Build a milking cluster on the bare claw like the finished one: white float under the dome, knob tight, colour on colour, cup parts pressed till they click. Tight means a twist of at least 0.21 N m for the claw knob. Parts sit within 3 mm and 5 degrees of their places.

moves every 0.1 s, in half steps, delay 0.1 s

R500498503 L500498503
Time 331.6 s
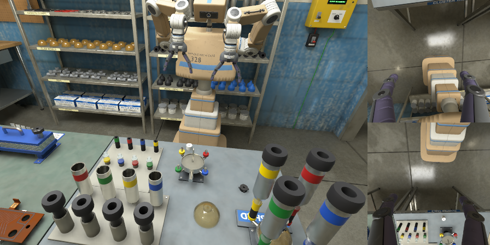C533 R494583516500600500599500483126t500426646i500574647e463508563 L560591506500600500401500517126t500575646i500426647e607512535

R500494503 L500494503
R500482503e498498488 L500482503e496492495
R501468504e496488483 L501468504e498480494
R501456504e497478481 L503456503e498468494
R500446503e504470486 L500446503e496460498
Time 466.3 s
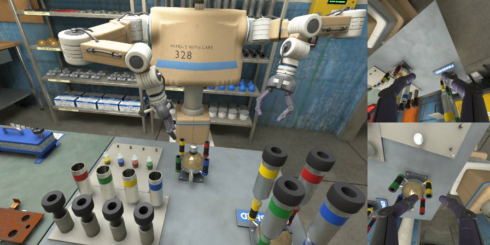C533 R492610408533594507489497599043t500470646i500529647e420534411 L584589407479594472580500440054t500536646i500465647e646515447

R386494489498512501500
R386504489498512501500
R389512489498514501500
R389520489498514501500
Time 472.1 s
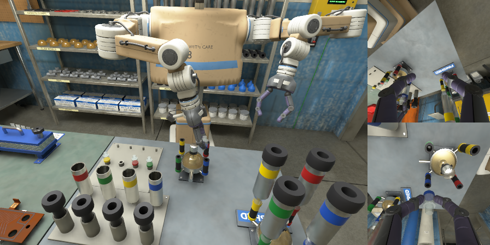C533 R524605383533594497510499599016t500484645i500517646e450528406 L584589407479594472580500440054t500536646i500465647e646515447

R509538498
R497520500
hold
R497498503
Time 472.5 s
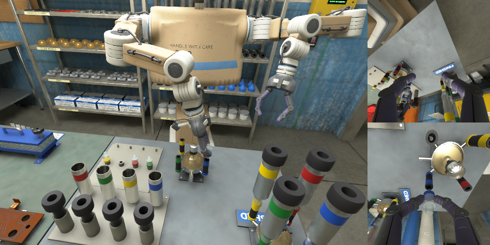C533 R526611382534594497510500599016t500484645i500517646e455533406 L584589407480594472580500440054t500536646i500465647e646515447

hold
hold
hold
R494498502
R493498504
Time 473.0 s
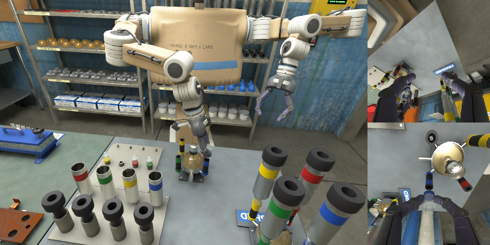C533 R526611382534594496511500599016t500484645i500517646e455533406 L584589407479594472580500440054t500536646i500465647e646515447

hold
R497496503
hold
hold
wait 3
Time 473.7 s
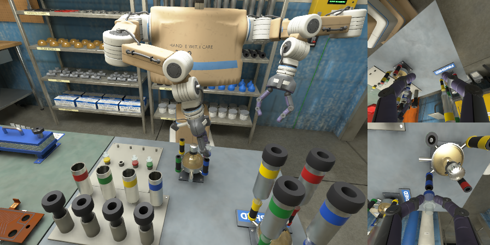C533 R526611382534594496511500599016t500484645i500517646e454533406 L584589407479594472580500440054t500536646i500465647e646515447

R497502500503500500500
R497508500507500499500
R497514500
R497518503
R498518504i500447457
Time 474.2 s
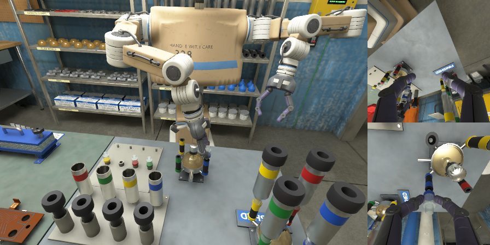C533 R526613381534594499511497599016t500484645i500517646e455534406 L584589407479594472580500440054t500536646i500465647e646515447

R497518503
R497522503
R497524503
R494524502
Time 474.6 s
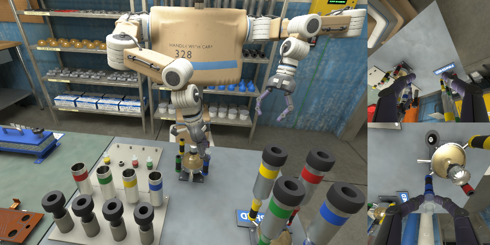C533 R526616381535594499510497599016t500485644i500517646e456536407 L584589408479594472580500440054t500536646i500465647e646515447

R494528502i500447459
R494530502
R497526503
hold
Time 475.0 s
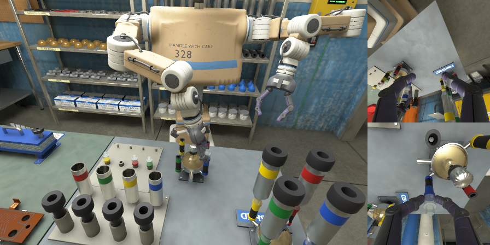C533 R526618381535594499510497599016t500485644i500518646e456537407 L584589408479594472580500440054t500536646i500465647e646515447

hold
R495512504
R495500504
R495496504500502503500
